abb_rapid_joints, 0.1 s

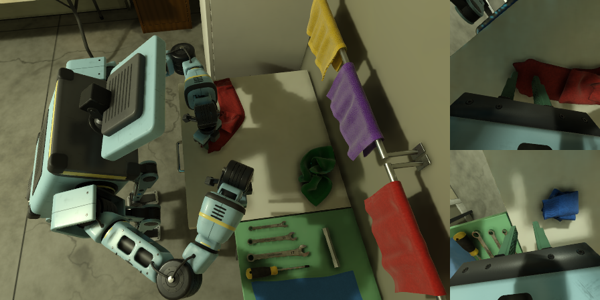R joints 139 48 -86 102 -79 102 -120, 524 -250 221, 0 -1 -100, 8 100 -1, 33. L joints 124 17 -81 104 90 -99 40, 465 20 140, 0 0 -100, 73 69 0, 31. Torso joints 252. Base. Camera 445 -549 1212, 6 44 -90, 99 -16 -1
T_ROB_R: MoveAbsJ [138.6,47.6,-85.6,101.7,-79.3,102.0,-120.0], vmax, fine, tool0;
T_ROB_R: g_MoveTo 32.9;
T_ROB_L: MoveAbsJ [124.5,17.0,-81.0,103.6,90.3,-98.8,40.0], vmax, fine, tool0;
T_ROB_L: g_MoveTo 30.5;
Set_torso [251.9];
Set_base [0.0,0.0,0.0];

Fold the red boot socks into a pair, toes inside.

T_ROB_L: MoveAbsJ [124.2,17.1,-81.2,103.7,90.0,-98.6,40.0], vmax, fine, tool0;
